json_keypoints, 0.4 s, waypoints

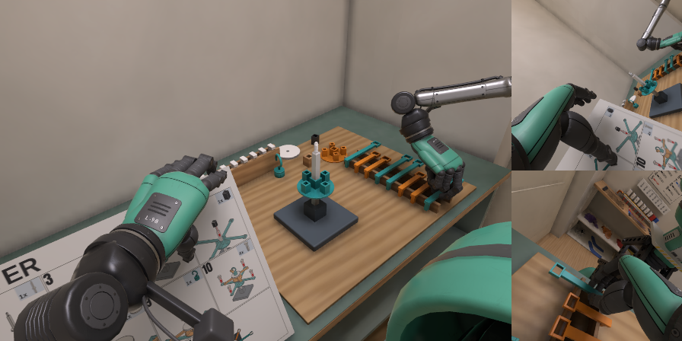R 348 -297 48, -9 0 -100, -100 -1 9, 6, tips 15 37 124, 24 58 126, 6 58 125, -10 40 64, -21 39 57. L 405 250 266, 54 -39 -74, -34 70 -62, 96, tips 15 12 123, 21 -106 124, 4 -106 125, -13 -107 122, -28 -104 102. Base. Camera 75 360 565, 70 -43 -57, -57 -82 -9
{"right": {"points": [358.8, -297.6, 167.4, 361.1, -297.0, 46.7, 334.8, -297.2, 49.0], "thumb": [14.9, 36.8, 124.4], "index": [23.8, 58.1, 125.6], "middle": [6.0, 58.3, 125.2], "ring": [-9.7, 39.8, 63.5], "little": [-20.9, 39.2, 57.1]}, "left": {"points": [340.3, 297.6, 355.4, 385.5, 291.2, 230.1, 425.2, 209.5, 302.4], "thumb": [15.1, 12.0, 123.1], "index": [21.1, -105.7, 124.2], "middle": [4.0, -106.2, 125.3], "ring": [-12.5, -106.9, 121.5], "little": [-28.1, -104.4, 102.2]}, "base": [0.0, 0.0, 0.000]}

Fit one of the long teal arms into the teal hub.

{"right": {"points": [359.5, -295.6, 202.9, 358.7, -295.1, 82.5, 338.8, -295.2, 84.3], "thumb": [18.0, 62.8, 113.0], "index": [21.2, 45.3, 120.6], "middle": [5.0, 45.3, 119.2], "ring": [-9.6, 39.9, 58.8], "little": [-19.9, 39.2, 54.4]}, "left": {"points": [340.2, 297.6, 355.4, 385.4, 291.2, 230.1, 425.1, 209.6, 302.4]}, "base": [-0.1, 0.0, 0.000]}
